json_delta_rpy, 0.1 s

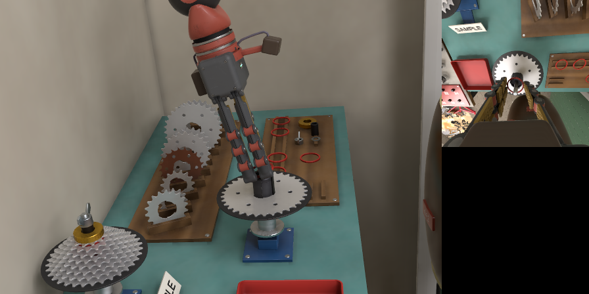R 476 39 152, -23 12 -97, -12 -99 -9, 40. Base. Camera 445 867 577, 9 -90 -43, -99 -4 -12

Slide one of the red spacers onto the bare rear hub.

{"arm": {"position": {"x": 0.6, "y": -0.2, "z": -1.2}, "grip": 0.26}}
